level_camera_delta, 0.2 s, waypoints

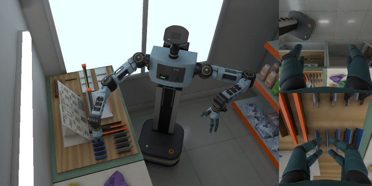R -252 1523 982, 2 100 1, 24 1 -97, 15, tips 18 -16 131, 19 16 131, -19 16 131, -19 -16 131. L 489 1363 1017, -13 99 -4, 27 0 -96, 112, tips 19 66 131, 19 -66 131, -19 -66 131, -19 66 131. Base. Camera 1611, 2 73 68, 100 -2 0

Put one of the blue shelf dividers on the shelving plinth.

R493499491499496502501t500500500i500500500m500500500r500500500 L500500500500500500500t500500500i500501500m500500500r500500500 B500500500
